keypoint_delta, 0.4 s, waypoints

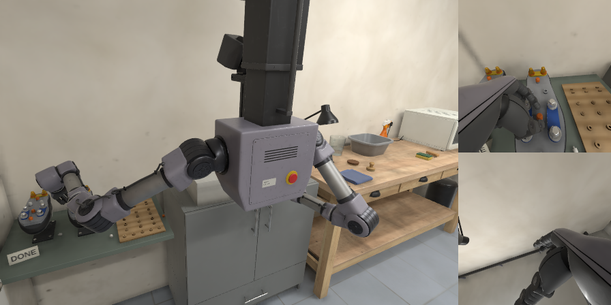R 388 428 1221, 64 -68 36, -74 -41 54, 96, tips 15 -12 123, 26 105 124, 5 106 125, -16 106 122, -40 102 103. L -638 622 1008, 39 89 24, 70 -11 -71, 10, tips 15 -29 124, 22 -64 126, 5 -43 74, -11 -40 66, -27 -38 59. Base. Camera 813, 1 34 94, 100 -3 0

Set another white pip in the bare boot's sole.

R499499500501502499503501501t500500500 L555469517476515476490505497t500500500i501500500m500500500r500500500l500500500 B500500500
